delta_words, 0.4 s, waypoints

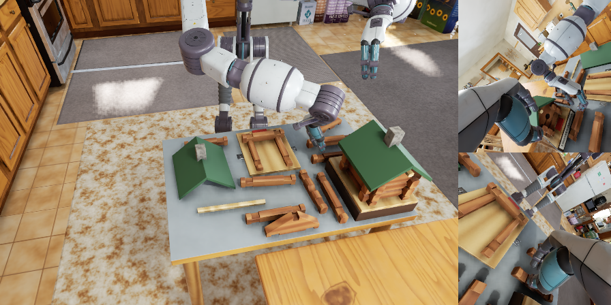R 319 740 809, 35 93 -12, -12 17 98, 18, tips 21 39 154, 30 78 155, 6 77 155. L 455 510 910, 12 94 -32, 42 25 87, 36, tips 21 -29 154, 30 -86 154, 6 -86 154. Base. Camera 823, 0 69 72, 100 0 0

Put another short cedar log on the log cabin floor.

R right 44 up 6 away 3 tipnear 1 cw 2 tipright 3 open 13t500493500i500506499m500507500 L down 1t500500499i500500500m500500500 B500500500
